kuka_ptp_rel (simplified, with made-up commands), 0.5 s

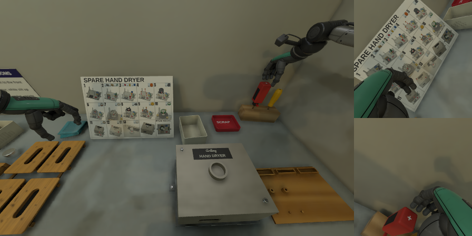R joints 122 52 -115 55 99 -58 10, 666 -458 249, -1 0 -100, 99 -13 -1, 60, tips 15 10 124, 21 84 125, 4 86 125, -13 85 122, -28 87 109. L joints 96 100 -79 121 100 -61 -9, 424 358 198, 0 0 -100, -87 49 0, 64, tips 15 -8 125, 23 -86 126, 6 -87 126, -10 -41 66, -21 -39 60. Torso joints 242. Base. Camera 144 -3 481, 75 -3 -66, -3 -100 0

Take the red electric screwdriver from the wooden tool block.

R: PTP_REL {A1 -2.44, A2 -3.16, A3 1.44, A4 -5.72, A5 1.66, A6 0.36, A7 -2.62}
R: GRIP(60.9)
L: GRIP(63.7)
